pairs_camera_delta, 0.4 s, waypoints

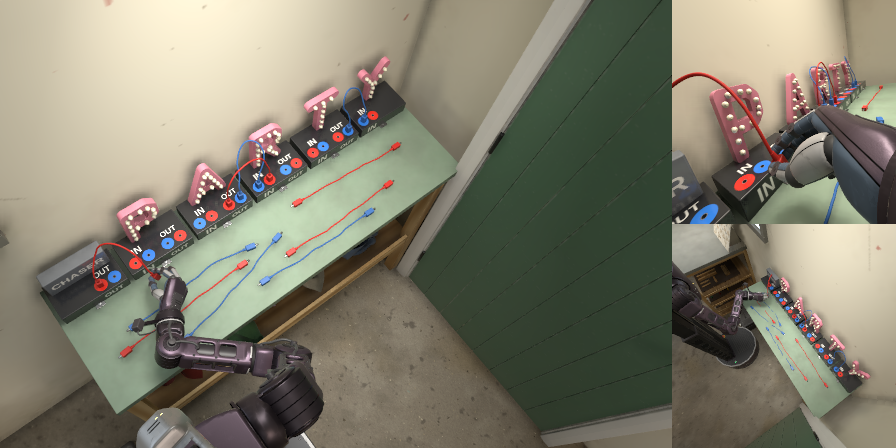R -426 122 1380, -68 -39 62, 59 -80 14, 7, tips 13 28 104, 21 46 105, 5 50 105, -9 36 47, -18 35 43. Base. Camera 2285, 11 -41 -90

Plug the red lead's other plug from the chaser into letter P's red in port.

position x=-46 y=-27 z=+10 rotation rx=-1.3 ry=-4.2 rz=+15.5 grip=-7 thumb thumb_x=+2 thumb_y=+17 thumb_z=-6 index index_x=-2 index_y=-7 index_z=-2 middle middle_x=-1 middle_y=-8 middle_z=-3 ring ring_x=+0 ring_y=-1 ring_z=+0 little little_x=+0 little_y=+0 little_z=+0 | base forward=+0 left=+0 turn_left=+0.0
